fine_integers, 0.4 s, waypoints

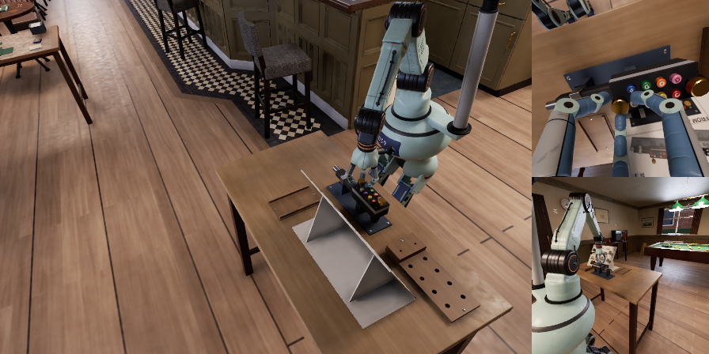R 425 243 135, 0 0 -100, 74 67 1, 34, tips 0 -25 147, 22 12 147, -21 12 147. Base. Camera 1092 913 1003, -30 -68 -67, -88 47 -8
42492,24261,13524,12662,28718,73,3379,0,-2491,14661,2195,1241,14682,-2119,1243,14689,0,0,0

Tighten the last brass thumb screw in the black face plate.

42480,24271,13512,-1179,31309,5,3406,0,-2501,14660,2248,1241,14684,-2105,1241,14693,0,-4,1
